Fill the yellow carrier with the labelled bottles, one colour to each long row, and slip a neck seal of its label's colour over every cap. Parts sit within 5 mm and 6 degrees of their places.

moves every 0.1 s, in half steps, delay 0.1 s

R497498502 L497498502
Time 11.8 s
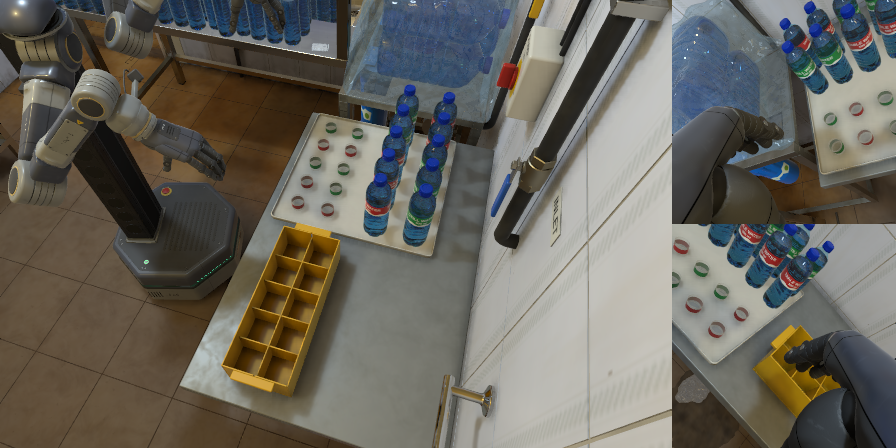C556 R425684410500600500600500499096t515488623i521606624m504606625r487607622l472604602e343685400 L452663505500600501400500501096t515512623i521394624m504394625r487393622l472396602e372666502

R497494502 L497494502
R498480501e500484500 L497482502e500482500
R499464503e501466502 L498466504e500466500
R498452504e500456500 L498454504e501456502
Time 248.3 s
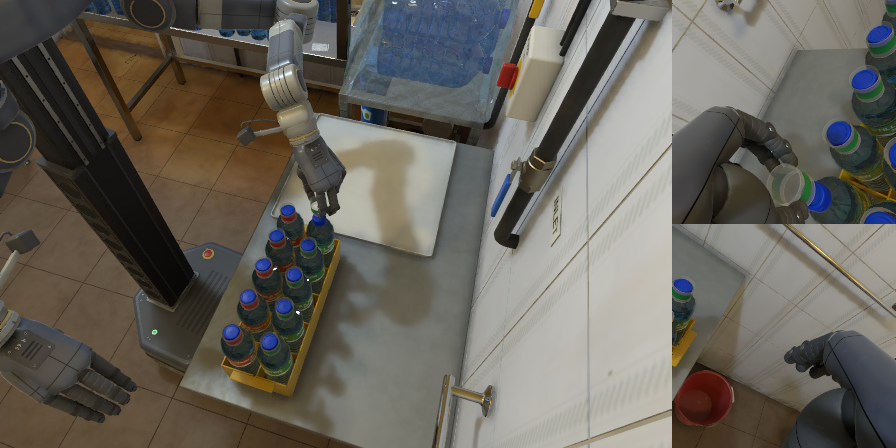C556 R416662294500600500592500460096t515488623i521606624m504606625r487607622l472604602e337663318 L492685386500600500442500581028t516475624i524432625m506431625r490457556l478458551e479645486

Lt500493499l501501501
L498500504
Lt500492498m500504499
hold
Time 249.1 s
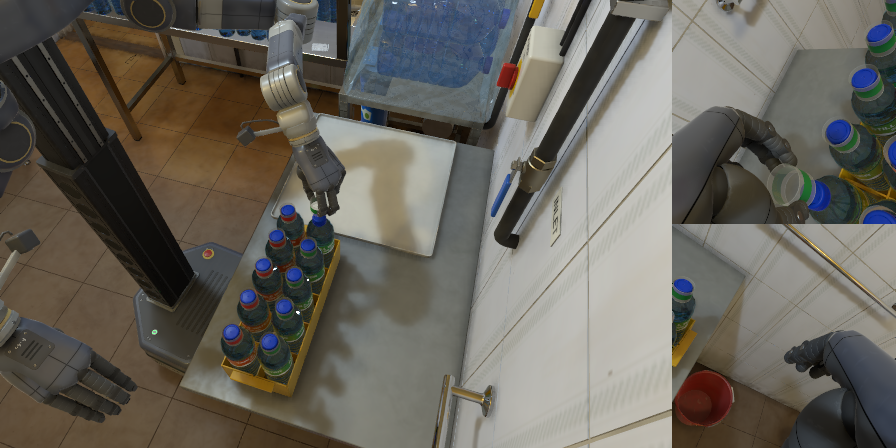C556 R416662294500600500592500460096t515488623i521606624m504606625r487607622l472604602e337663318 L492686386500600500442500581029t516475624i523431625m507431625r490457557l479459552e478645487

L499530503t500487497i499505499m500507498
L499532503
L499532503t500490498i500504499m500506498
L498528504t500491498m500505498e497510502
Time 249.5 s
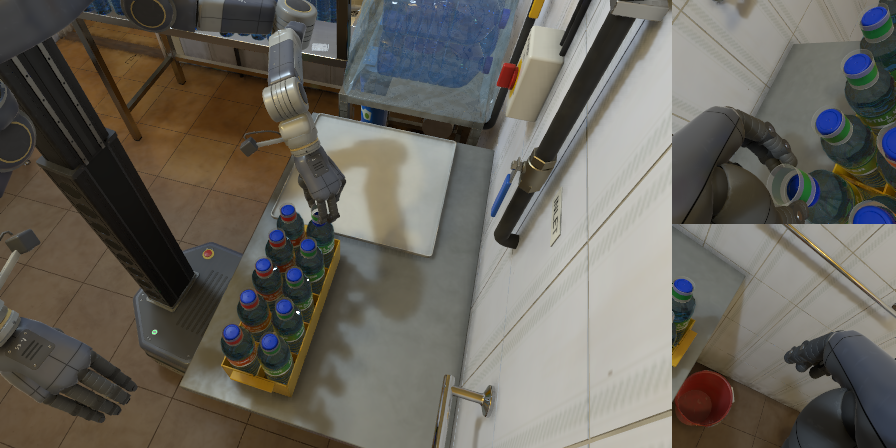C556 R416662294500600500592500460096t515488623i521606624m504606625r487607622l472604602e337663317 L492693386500600500442500581028t515475624i523432625m507431625r490457556l478458551e477649487

L499524503t500494499i500502500m500504499e498506501
L499514503t500498500i499501500m500501500
L499506503t500501500i499499500m500499500
L498504504t500502500i499498500m500498500
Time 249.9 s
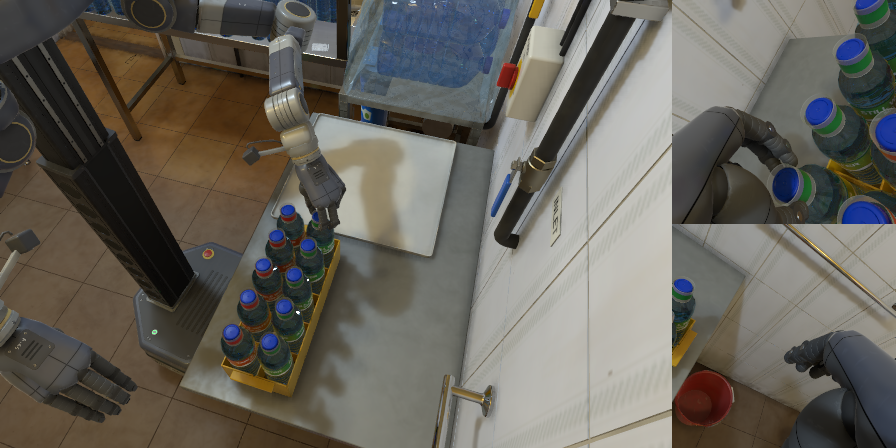C556 R416662294500600500592500460096t515488623i521606624m504606625r487607622l472604602e337663317 L492698386500600500442500581029t515475624i524431625m507430625r490457556l478458551e476651487

Lt500503500i500497500m500497500
L499500503t500504500i500496500m500496500
Lt500508500i500492500m500492500r500501502l501502502
Lt500507500i500493500m500494500r500502506l501503503
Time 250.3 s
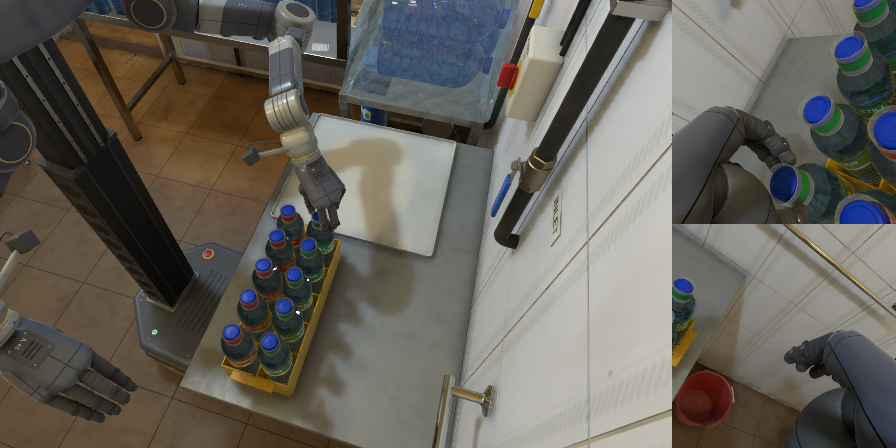C556 R416662294500600500592500460096t515488623i521606624m504606625r487607622l472604602e337663317 L492699386500600500442500581036t515478624i523428625m507427625r490457556l478458551e476652487

Lr500501505l500501504
Lr500501503l500501503
L498498501r500500502
Lr500500502l500500502
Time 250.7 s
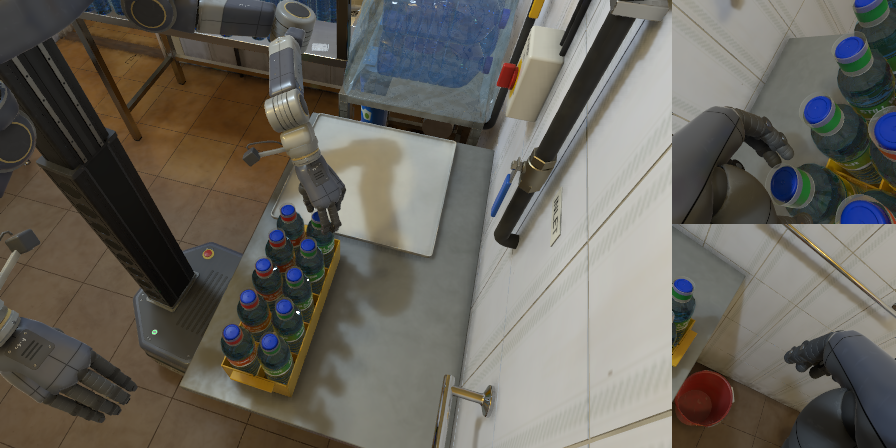C556 R416662294500600500592500460096t515488623i521606624m504606625r487607622l472604602e337663317 L492699386500600500442500581049t515485624i523421625m507421626r490459562l478460555e476652487

L499498503r500500502l500500502
Lr500500502
Lr500500502l500500502
L498490504
L498478504r500501501l501500502
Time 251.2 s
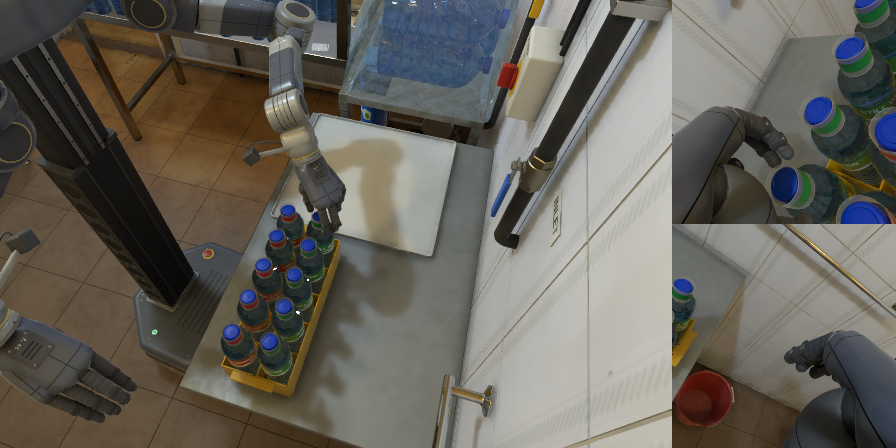C556 R416662294500600500592500460096t515488623i521606624m504606625r487607622l472604602e337663317 L492699386500600500442500581049t515485624i523421625m507421626r490459565l478461558e476652487

L496460505t500508500i501492500m500492500r500501501
L492444507t500515500i501485500m500485500
L480438521e507468512
L461444541i500493500e501472530
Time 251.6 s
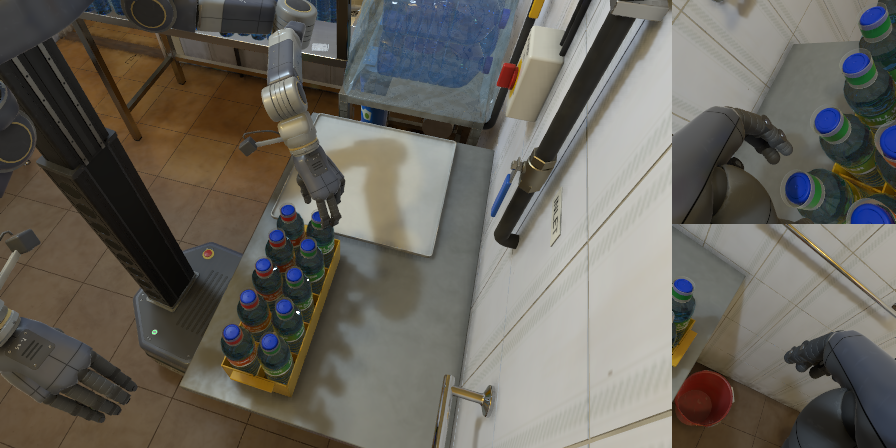C556 R416662294500600500592500460096t515488623i521606624m504606625r487607622l472604602e337663317 L492691387500600500442500581064t515493625i524413626m507413626r490460566l479461560e477648487

L442458559e493482543
L428472572
L426482575
L426492573
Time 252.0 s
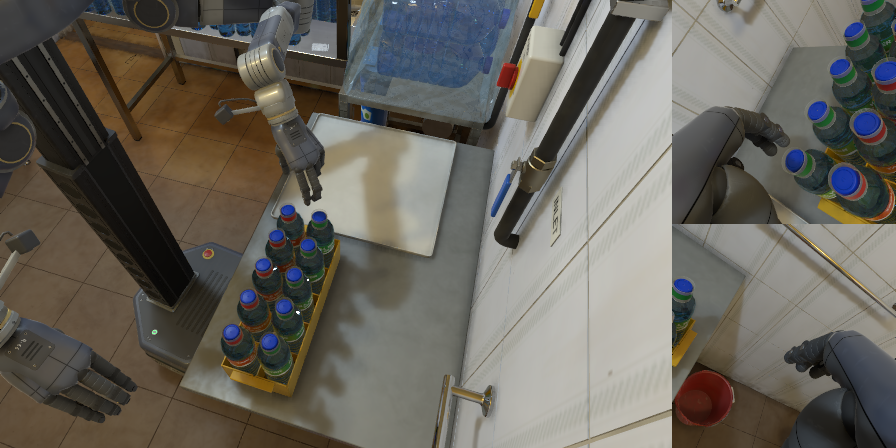C556 R416662294500600500592500460096t515488623i521606624m504606625r487607622l472604602e337663317 L480681398501600500442501581079t515500624i524406626m507406626r490460566l479461560e476644497

L434498566e475502549
L446500554e478498543
L457500541
L469502530
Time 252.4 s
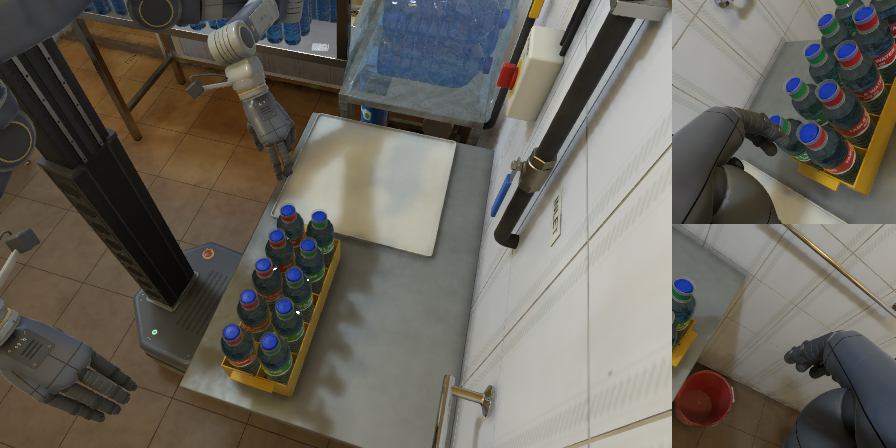C556 R416662294500600500592500460096t515488623i521606624m504606625r487607622l472604602e337663317 L466680412501600499442501581079t515500624i524406626m507406626r490460566l479461560e470645509

L482500517
hold
hold
L499500503
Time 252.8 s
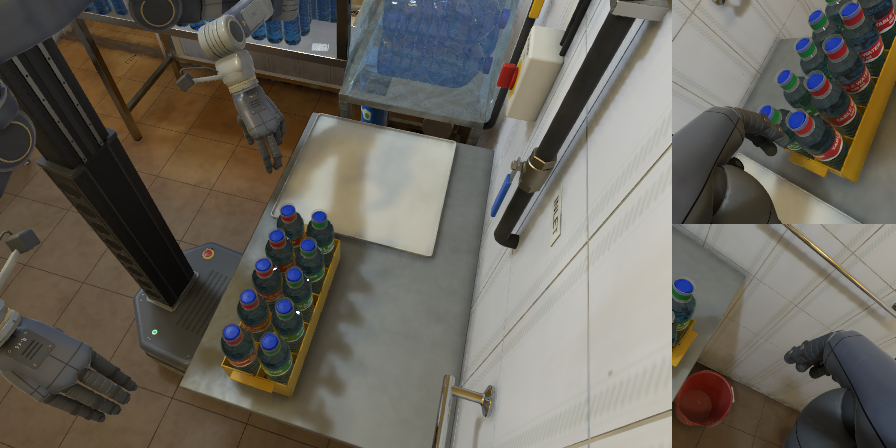C556 R416662294500600500592500460096t515488623i521606624m504606625r487607622l472604602e337663317 L462680416500600500442500581079t515500624i524406626m507406626r490460566l479461560e468646511

hold
hold
hold
hold
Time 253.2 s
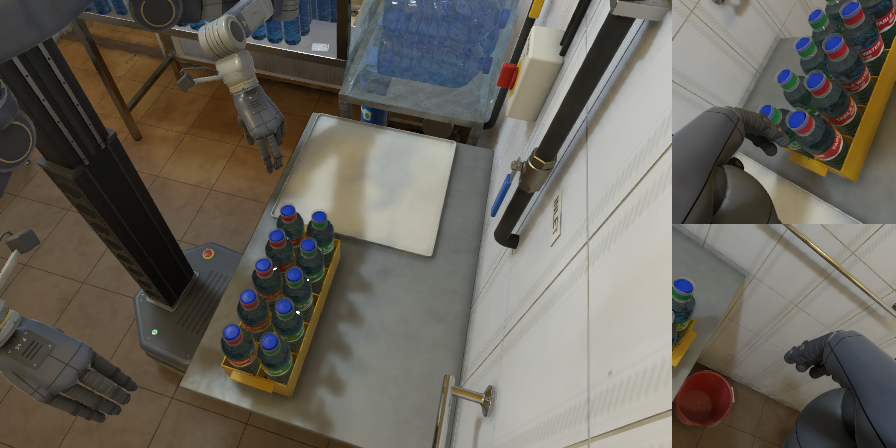C556 R416662294500600500592500460096t515488623i521606624m504606625r487607622l472604602e337663317 L462680416500600500442500581079t515500624i524406626m507406626r490460566l479461560e468646512

hold
hold
hold
hold
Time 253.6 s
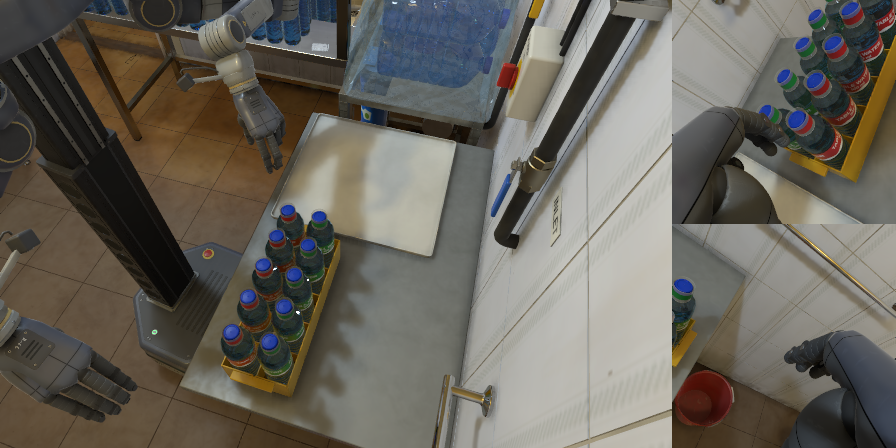C556 R416662294500600500592500460096t515488623i521606624m504606625r487607622l472604602e337663317 L462680416500600500442500581079t515500624i524406626m507406626r490460566l479461560e468646512

done
